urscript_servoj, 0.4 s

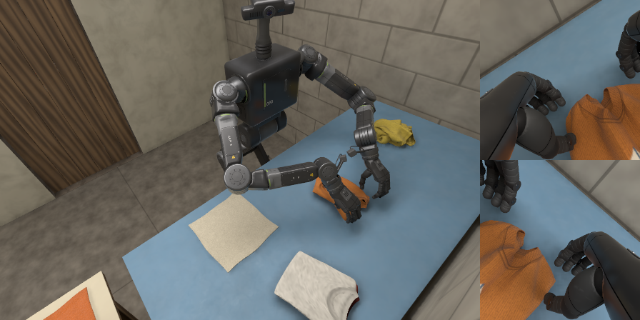R joints 57 29 -72 94 35 -67 59, 523 -60 845, -5 10 -99, 99 15 -3, 41, tips 15 19 124, 21 75 126, 4 75 125, -13 76 122, -28 78 110. L joints 53 31 -65 97 32 -68 63, 530 76 857, -1 -19 -98, -100 3 1, 42, tips 15 -18 124, 21 -75 126, 4 -76 125, -12 -76 121, -27 -78 109. Torso joints 324. Base. Camera 790 -679 1712, -61 39 -69, 61 79 -9
servoj([0.9926, 0.5013, -1.2579, 1.6455, 0.6053, -1.1642, 1.0242]) # right
rq_move(145) # right
set_thumb([0.015, 0.019, 0.124]) # right
set_index([0.021, 0.075, 0.126]) # right
set_middle([0.004, 0.075, 0.125]) # right
set_ring([-0.013, 0.076, 0.122]) # right
set_little([-0.028, 0.078, 0.110]) # right
servoj([0.9167, 0.5360, -1.1423, 1.6905, 0.5507, -1.1794, 1.1043]) # left
rq_move(143) # left
set_thumb([0.015, -0.018, 0.124]) # left
set_index([0.021, -0.075, 0.126]) # left
set_middle([0.004, -0.076, 0.125]) # left
set_ring([-0.012, -0.076, 0.121]) # left
set_little([-0.027, -0.078, 0.109]) # left
set_torso([0.324])
set_base([0.000, 0.000, 0.0000])

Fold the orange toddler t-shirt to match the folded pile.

servoj([0.9673, 0.4726, -1.2727, 1.5878, 0.5827, -1.1496, 1.0252]) # right
rq_move(146) # right
set_thumb([0.015, 0.018, 0.124]) # right
servoj([0.8329, 0.5631, -1.1172, 1.6395, 0.5700, -0.9906, 1.0832]) # left
rq_move(144) # left
